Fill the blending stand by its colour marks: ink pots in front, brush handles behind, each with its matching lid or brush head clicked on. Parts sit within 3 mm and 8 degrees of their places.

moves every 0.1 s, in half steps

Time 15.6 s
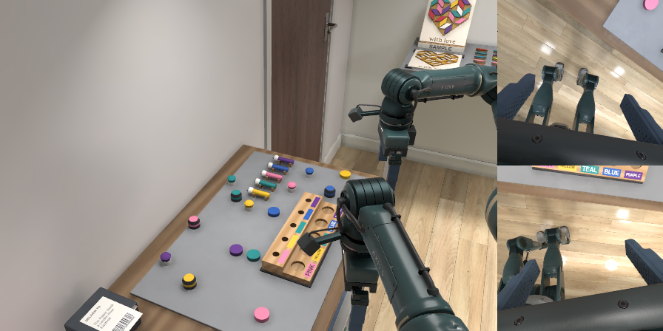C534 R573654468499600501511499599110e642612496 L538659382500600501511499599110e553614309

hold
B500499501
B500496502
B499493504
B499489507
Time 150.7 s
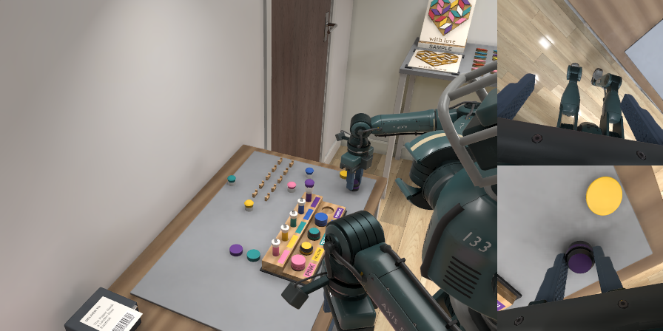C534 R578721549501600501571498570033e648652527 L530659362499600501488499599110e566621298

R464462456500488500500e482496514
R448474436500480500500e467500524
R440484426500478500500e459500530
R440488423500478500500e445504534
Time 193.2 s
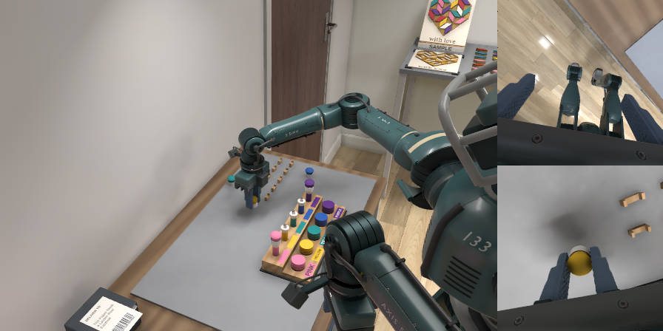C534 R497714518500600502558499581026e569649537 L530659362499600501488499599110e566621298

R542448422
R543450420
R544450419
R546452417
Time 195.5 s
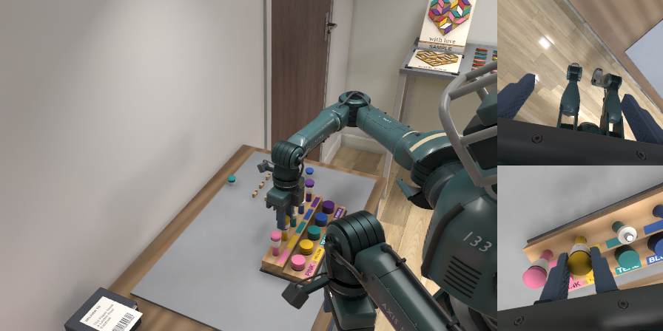C534 R516703482499600501558500581026e568647537 L530658362499600501488499599110e566621298

R503522503
R503528503
R503530503
hold
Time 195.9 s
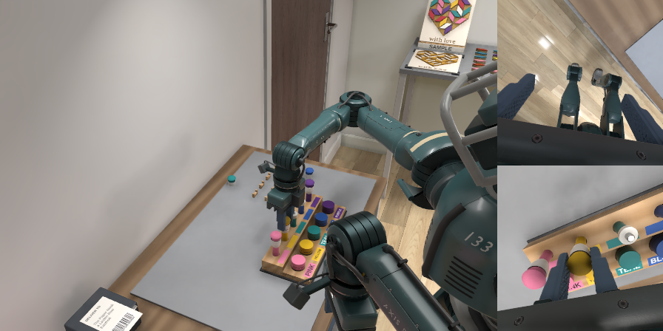C534 R516703481498600501558501581026e568648537 L530659362499600501488499599110e566621298

hold
R503514503e500496500
R501502501500502497513
R500500500
hold
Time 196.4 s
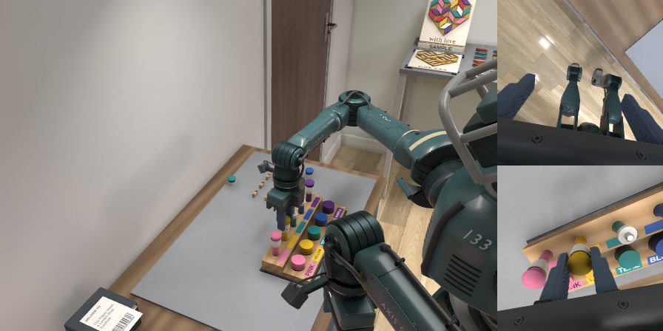C534 R517703482499600501559500581026e568647537 L530659362499600501488499599110e566620298

hold
hold
hold
hold
hold
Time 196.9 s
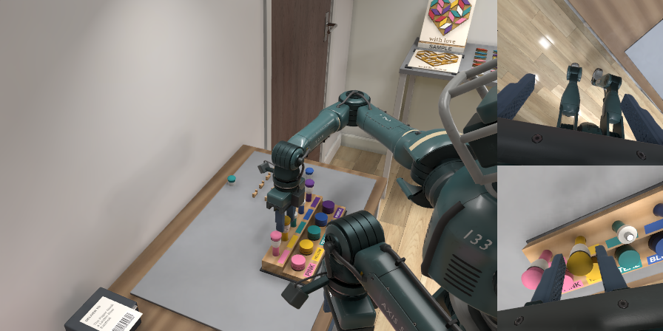C534 R517703482499600501559500581039e568647537 L530659362499600501488499599110e566620298

R500468500
R500442500
R500458500
R499486501
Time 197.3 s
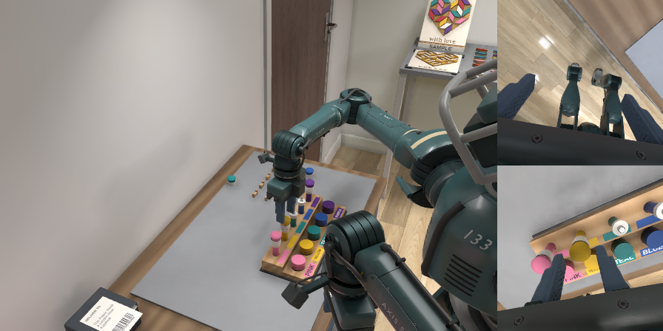C534 R517695481499600501559500581039e568645537 L530658362499600501488499599110e566620298

hold
hold
R500502500500500500474
hold
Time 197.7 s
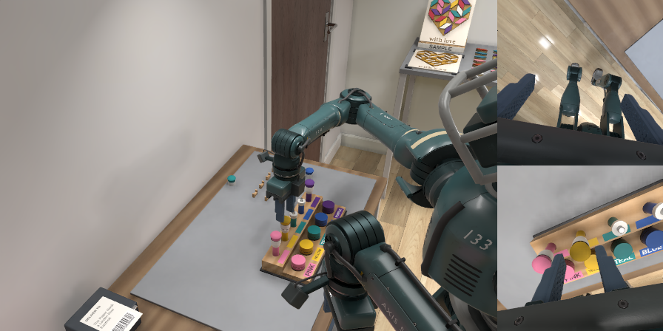C534 R516695482499600501559500581034e568645537 L530659362499600501488499599110e566620298

hold
hold
hold
hold
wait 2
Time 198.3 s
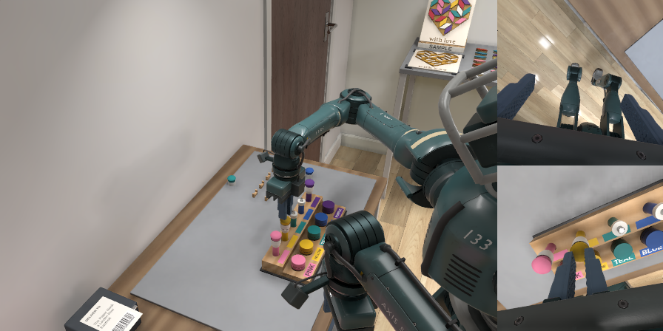C534 R516695482499600501559500581013e568645537 L530659362499600501488499599110e566620298

R500510500
R501522501
R501526501
R503530503
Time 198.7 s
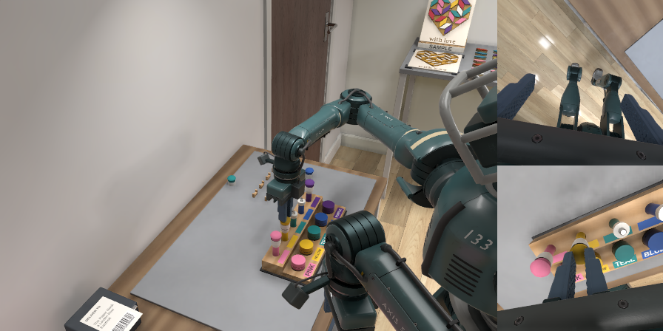C534 R516697482498600501559501581013e568646537 L530658362499600501488499599110e566620298

R504540504
R506548505501500496500
R506542505
hold
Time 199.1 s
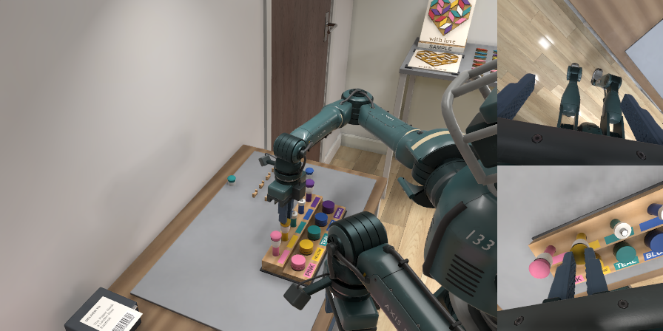C534 R517698482496600501559502581013e569646538 L530659361499600501488499599110e566620298

hold
R502512504
R498486509
R478478536501502499500
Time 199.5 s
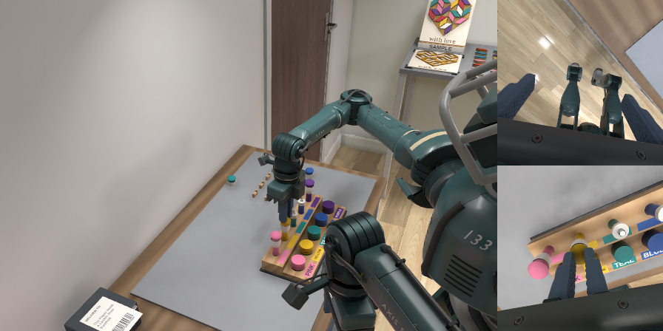C534 R516697483499600501559500581013e568646537 L530659362500600501488499599110e566620298

R463480567503504503528
R457498585503504503500
R453514593503504503500
R452522594504506504500
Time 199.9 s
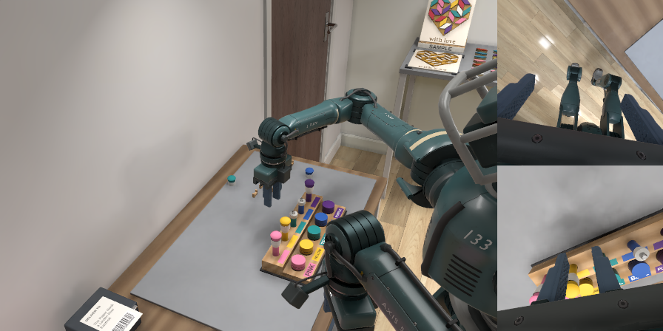C534 R509696498498600502561499579030e572646539 L530658362499600501488499599110e566620298

R453522593504506504500
R455522594503506506500
R453520593503506506500
R453522593504506504500
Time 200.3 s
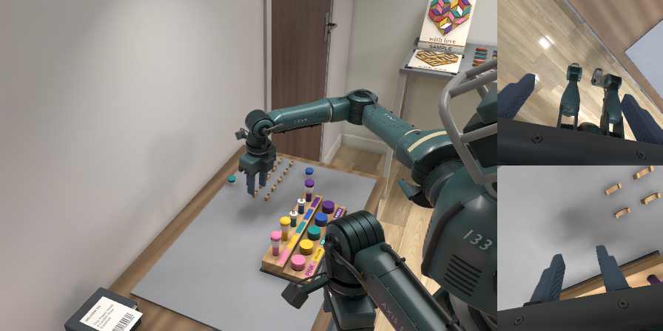C534 R498701521495600505565499576041e573647539 L530658362499600501488499599110e566620298

R453522593504506504500e478496491 Le501500501
R453522593504506504500
R452518591503506506500
R453524590504506504500
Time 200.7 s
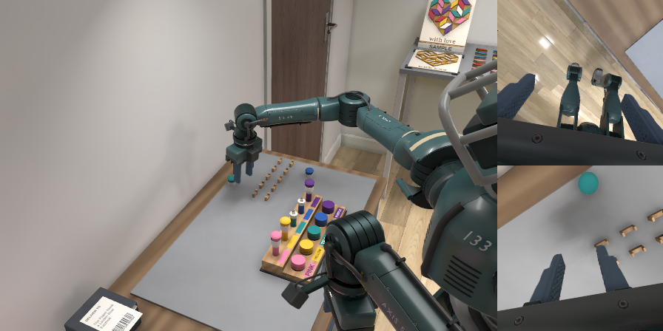C534 R488706542494599508568499573041e567647537 L530658362499600501488499599110e566620298

R453526587504506504500
R459528574504506504500
R470526557504504504500
R483516531503502503500
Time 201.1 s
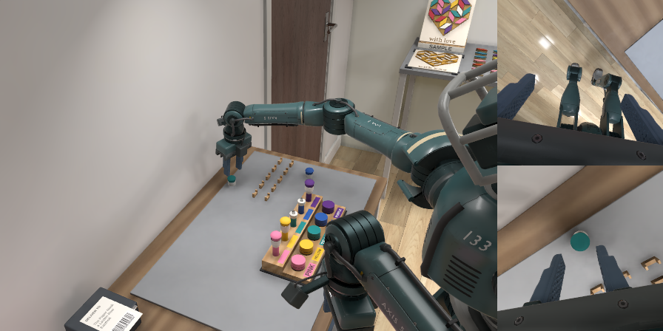C534 R480712559492599511571498570041e556650530 L530659362499600501488499599110e566620298

R492506509
hold
hold
hold
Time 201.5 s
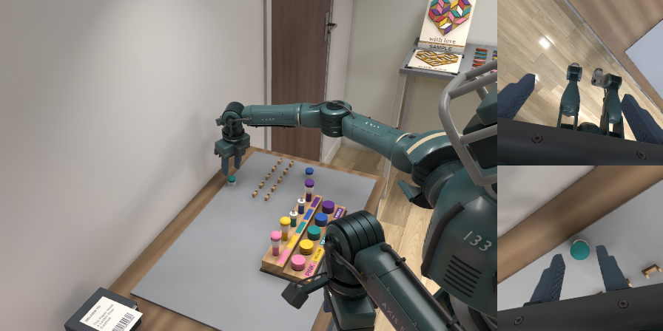C534 R479713560492599511572498570041e555650529 L530659362499600501488499599110e566620298

hold
R499518499
R499536499
R499542499
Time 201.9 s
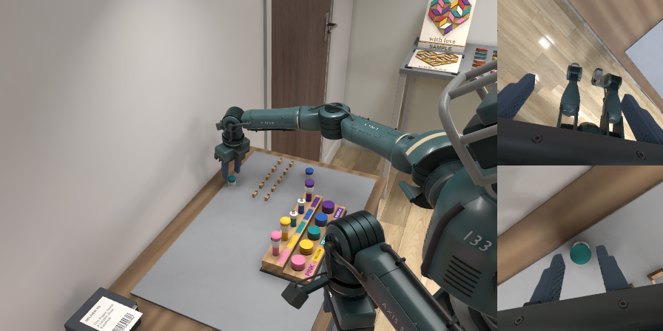C534 R479718560492599511572498570041e554652529 L530659362499600501488499599110e566620298

R500538500
R501530501
R500524500
R499514499
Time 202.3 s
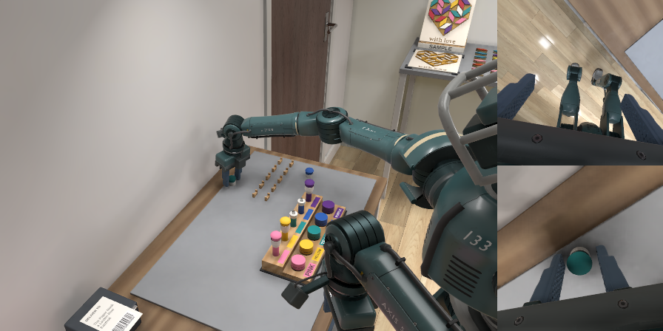C534 R479724560492599511571498570041e553655528 L530659362499600501488499599110e566620298

hold
hold
R501500501500500500460
hold
hold
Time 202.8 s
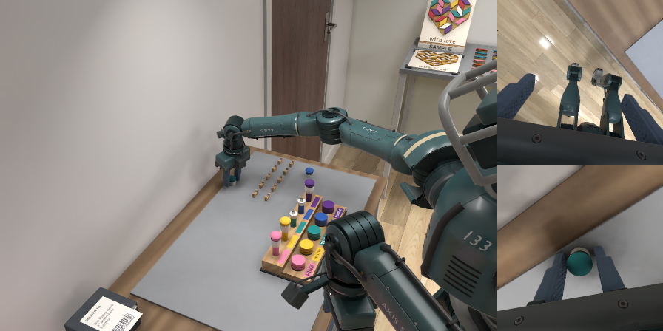C534 R479724560492599511571498570036e553655528 L530659362499600501488499599110e566620298

hold
hold
hold
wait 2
R508476488
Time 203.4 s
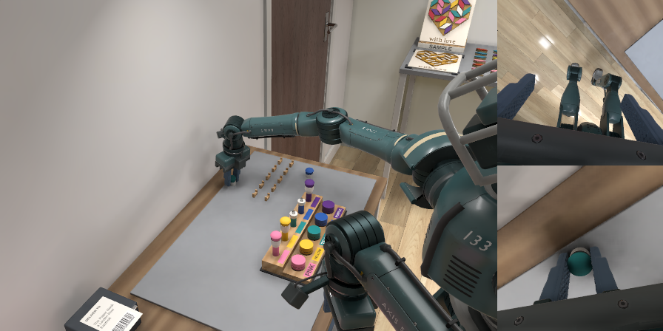C534 R479724560492599511571498570026e553655528 L530659362499600501488499599110e566620298

R519454474
R536450452
R549458431
R556462421
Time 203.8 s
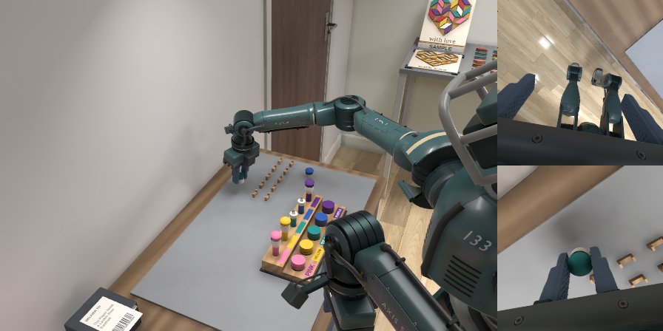C534 R487713548491599512572498570026e565650536 L530659362499600501488499599110e566620298

R559464418
R559464418
R559466418
R558468415
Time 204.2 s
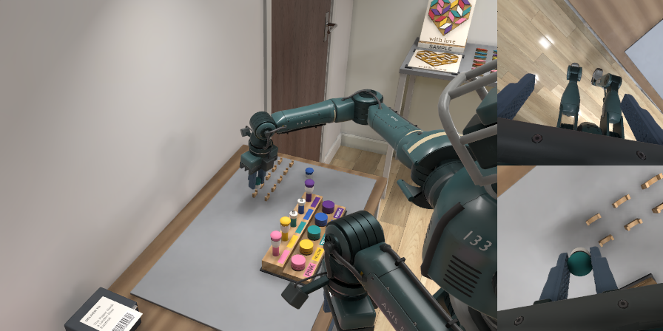C534 R500705529490599512572499570026e578648541 L530659362500600501488499599110e566620298

R558466415
R560466417
R560468417
R560472417
